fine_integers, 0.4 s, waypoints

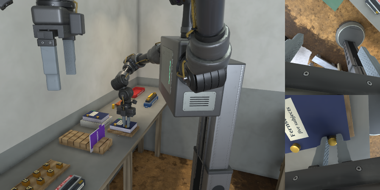R 299 -353 67, 0 0 -100, -89 46 0, 17. L 426 444 573, 0 0 -100, 0 -100 0, 110. Base. Camera 307 857 668, -8 -95 -31, -100 8 2
29946,-35315,6658,-16246,26868,-18,1659,42591,44398,57340,-31415,-8,0,11000,0,0,0

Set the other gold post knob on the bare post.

29958,-35313,6647,-3429,31217,-28,0,42624,44391,57333,-31412,-10,2,11000,3,-3,-1
